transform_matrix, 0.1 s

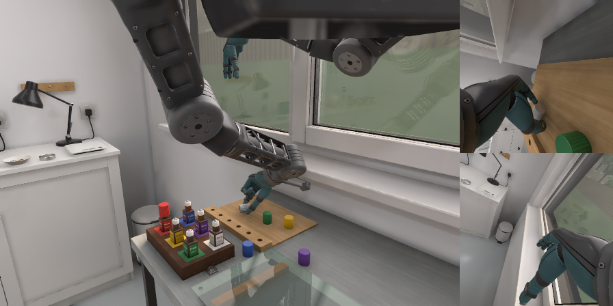R 672 -45 420, 0 0 -100, 100 1 0, 96, tips 15 -12 123, 21 106 124, 4 106 125, -13 107 122. L 477 -28 26, 7 57 -82, -99 13 1, 25, tips 15 -19 124, 15 -75 125, 6 -43 74, -10 -40 66. Camera -325 234 432, 93 -25 -27, -26 -96 -3
right matrix: -0.008 1.000 -0.003 0.672 1.000 0.008 -0.001 -0.045 -0.001 -0.003 -1.000 0.420; gripper: 0.096; thumb: 0.015 -0.012 0.123; index: 0.021 0.106 0.124; middle: 0.004 0.106 0.125; ring: -0.013 0.107 0.122
left matrix: -0.113 -0.991 0.071 0.477 -0.812 0.133 0.568 -0.028 -0.573 0.006 -0.820 0.026; gripper: 0.025; thumb: 0.015 -0.019 0.124; index: 0.015 -0.075 0.125; middle: 0.006 -0.043 0.074; ring: -0.010 -0.040 0.066

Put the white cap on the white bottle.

right matrix: -0.006 1.000 -0.003 0.672 1.000 0.006 -0.001 -0.045 -0.001 -0.003 -1.000 0.421
left gripper: 0.019; thumb: 0.015 -0.024 0.124; index: 0.015 -0.070 0.125; middle: 0.006 -0.044 0.074; ring: -0.010 -0.040 0.065
